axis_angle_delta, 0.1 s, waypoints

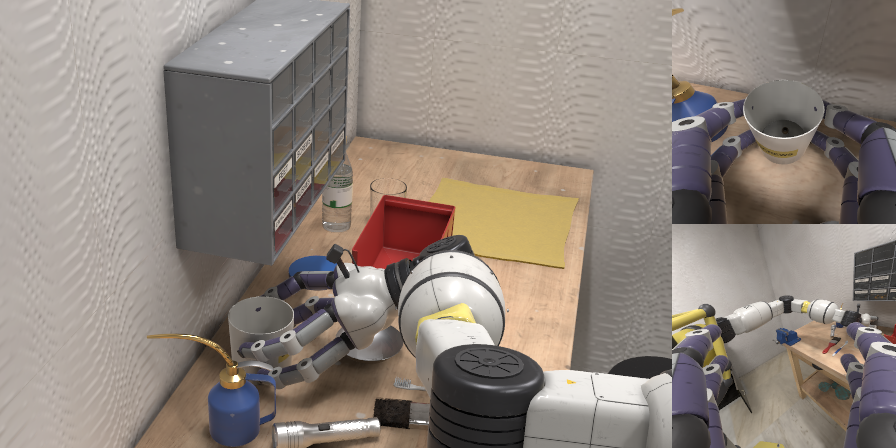R 475 12 396, -22 97 -7, 96 20 -22, 202, tips 29 -117 235, 29 116 235, -29 116 235, -29 -116 235. L 870 793 59, 44 77 -45, 87 -50 0, 98, tips 29 61 235, 29 -63 235, -29 -61 235, -29 60 235. Camera -272 1273 971, 77 -41 -49, -46 -89 2

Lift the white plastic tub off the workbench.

right position: 0.0 0.0 0.0; index: 0.0 0.0 0.0
left position: 0.0 0.0 -0.1; rotation: 0.32 0.38 -0.87 0.5; gripper: 8.4; thumb: 0.0 -0.5 -0.2; index: 0.0 1.0 -0.2; middle: 0.0 0.9 -0.2; ring: 0.0 -0.7 -0.2
